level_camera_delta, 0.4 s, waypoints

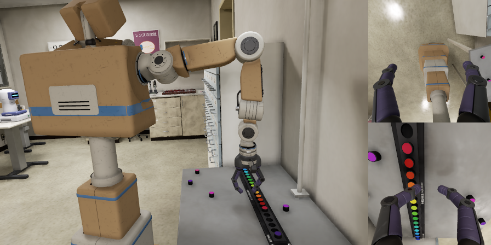R 206 462 845, 1 100 9, -100 0 3, 32, tips 0 -25 146, 0 24 147. L -279 193 1359, 0 100 0, 96 0 -29, 126, tips 0 75 146, 0 -74 147. Base. Camera 523, -1 22 97, 100 6 0

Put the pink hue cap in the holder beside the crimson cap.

R424501626502500501500t500500500i500501500 L500500500 B500500500
